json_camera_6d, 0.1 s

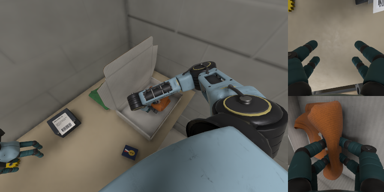R 40 52 723, 36 11 93, -51 85 10, 4, tips 19 -12 129, 19 8 128, -19 9 128, -19 -11 130. L -467 247 449, 0 58 82, 83 -46 33, 69, tips 18 43 131, 19 -42 131, -19 -43 131, -19 42 131. Base. Head -34 54. Camera 671, 0 -58 -81
{"right": {"position": [0.040, 0.052, 0.723], "rotation": [0.783, 0.508, -0.359, -0.510, 0.855, 0.095], "gripper": 0.004, "thumb": [0.019, -0.012, 0.129], "index": [0.019, 0.008, 0.128], "middle": [-0.019, 0.009, 0.128], "ring": [-0.019, -0.011, 0.130]}, "left": {"position": [-0.467, 0.247, 0.449], "rotation": [-0.563, -0.675, 0.477, 0.826, -0.459, 0.326], "gripper": 0.069, "thumb": [0.018, 0.043, 0.131], "index": [0.019, -0.042, 0.131], "middle": [-0.019, -0.043, 0.131], "ring": [-0.019, 0.042, 0.131]}, "base": [0.000, 0.000, 0.000], "head": [-0.599, 0.949]}

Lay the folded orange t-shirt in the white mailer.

{"right": {"position": [0.031, 0.067, 0.724], "rotation": [0.784, 0.507, -0.359, -0.509, 0.855, 0.095], "gripper": 0.000, "thumb": [0.019, 0.007, 0.119], "index": [0.019, -0.019, 0.111], "middle": [-0.019, -0.018, 0.110], "ring": [-0.019, 0.019, 0.110]}, "left": {"position": [-0.467, 0.247, 0.449], "rotation": [-0.563, -0.675, 0.476, 0.826, -0.460, 0.325], "gripper": 0.070, "thumb": [0.018, 0.043, 0.131], "index": [0.019, -0.043, 0.131], "middle": [-0.019, -0.043, 0.131], "ring": [-0.019, 0.043, 0.131]}, "base": [0.000, 0.000, 0.000], "head": [-0.599, 0.949]}
